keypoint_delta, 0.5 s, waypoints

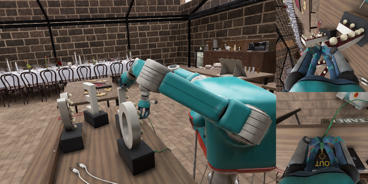R -1 499 1125, -14 99 -4, -48 -11 -87, 12, tips 0 -11 122, 11 0 122, 0 15 123, -14 0 123. L -109 231 995, -49 57 67, 81 58 9, 0, tips 0 5 124, 6 0 124, 0 -6 124, -5 0 123. Base. Camera 546, -2 27 96, 100 8 0

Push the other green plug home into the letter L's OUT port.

R499500501496500489507502510t500510495i486500492m500482491r517500491 L499512503502504498502504498t500482488i474500481m500525481r524500482 B500500499
